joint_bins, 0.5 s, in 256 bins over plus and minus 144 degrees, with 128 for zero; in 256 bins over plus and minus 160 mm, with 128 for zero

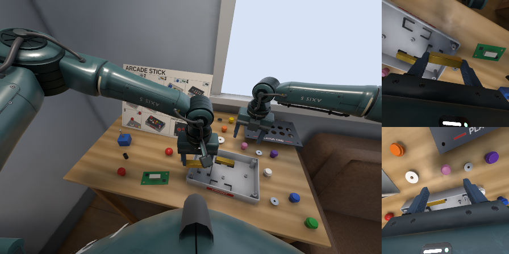R joints 94 42 -105 92 -88 77 70, 498 -209 92, 0 0 -100, -35 -94 0, 77. L joints 104 10 -113 104 -81 67 -92, 373 -10 102, 0 0 -100, 3 100 0, 69. Torso joints 362. Base. Camera 112 2 514, 72 2 -69, 3 -100 0

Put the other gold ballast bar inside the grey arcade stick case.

128 128 128 128 128 128 128 179 122 115 126 119 125 126 124 134 127 128 128 128
